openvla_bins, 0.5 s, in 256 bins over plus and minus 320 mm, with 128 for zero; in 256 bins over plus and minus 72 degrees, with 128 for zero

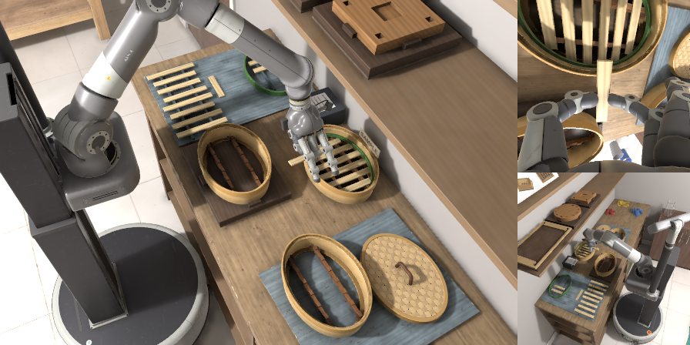R 143 -47 1538, 15 80 59, 43 48 -76, 14, tips 0 -21 158, 30 109 169, 0 16 160, -30 108 169. Base. Camera 2134, 0 -61 -79

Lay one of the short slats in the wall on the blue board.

137 174 95 122 130 126 0 128 128 128 128 128 128 128 128 128 128 128 128 128 128 128
